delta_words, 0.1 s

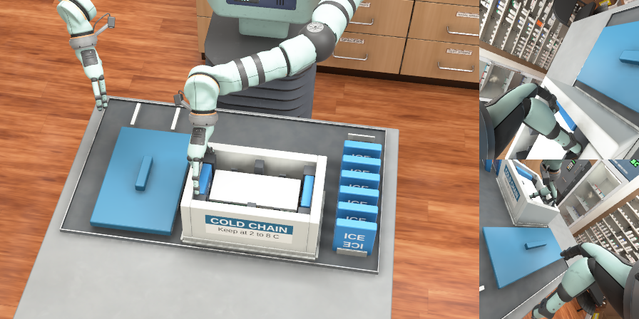R -341 1377 1382, -1 100 0, 29 0 -96, 81, tips 13 -16 101, 17 93 103, 3 95 103. L -82 1437 1190, 22 98 1, 29 -8 95, 69, tips 10 9 103, 16 -29 61, 2 -116 97. Base. Camera 1579, 0 76 65, 100 0 0

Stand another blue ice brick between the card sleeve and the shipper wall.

R right 0t500500500i500501499m500500500 L right 0 close 5t500496501m501503501 B500500500
